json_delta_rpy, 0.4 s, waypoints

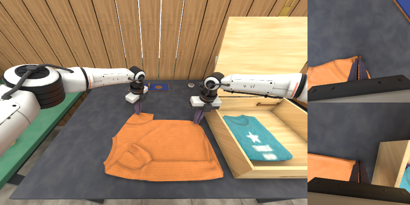R 517 -245 815, 0 0 -100, 0 -100 0, 4. L 587 96 816, 5 8 -100, 84 -54 0, 4. Base. Head 0 42. Camera 153 0 1286, 74 0 -67, 0 -100 0

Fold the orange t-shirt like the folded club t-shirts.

{"right": {"position": {"x": -3.8, "y": 0.7, "z": 15.6}, "rotation": {"roll": 0.4, "pitch": 0.3, "yaw": 0.2}, "grip": 0.01}, "left": {"position": {"x": -5.6, "y": 0.9, "z": 26.4}, "rotation": {"roll": 0.1, "pitch": -0.1, "yaw": 0.0}, "grip": 0.01}, "head": {"pan": 0.1, "tilt": 0.0}}
